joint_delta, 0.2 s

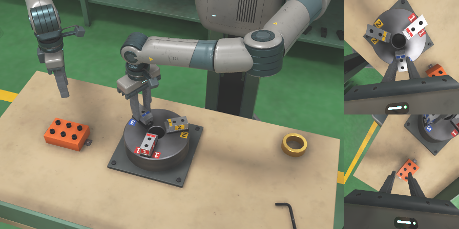R joints 93 67 -83 106 -86 99 -82, 548 -444 193, -1 1 -100, 87 50 0, 44. L joints 97 -10 -98 82 98 -82 151, 516 -202 123, 0 0 -100, 86 -51 0, 32. Torso joints 728. Base. Camera 1361 171 1137, -63 -20 -75, -30 95 -1

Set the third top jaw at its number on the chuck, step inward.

R500501500500498500499500 L499499500500498501501489 B500500500
